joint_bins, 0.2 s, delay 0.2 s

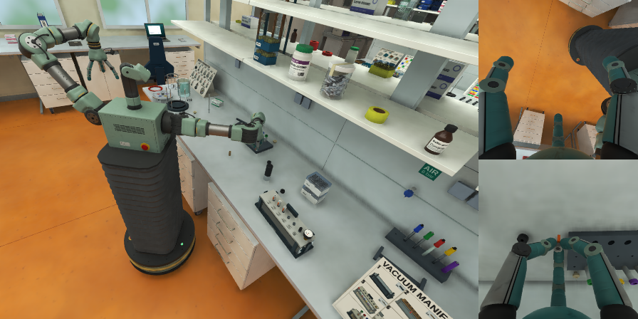R joints 68 98 -79 93 -120 86 144, 313 -668 998, 9 -13 -99, 99 15 7, 7, tips 0 -11 146, 9 6 145, -9 6 145. L joints 0 140 26 105 -74 115 -98, 320 319 1366, 0 0 -100, 0 -100 0, 142, tips 0 82 147, 71 -41 147, -71 -41 147. Torso joints 448. Base. Camera -927 -545 1903, 77 -1 -64, 8 -99 11

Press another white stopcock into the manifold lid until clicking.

128 131 127 128 131 125 127 33 128 128 128 128 128 128 128 128 128 131 128 129 131 129 129 130 255 128 128 128 128 128 128 128 128 128 128 118 120 128
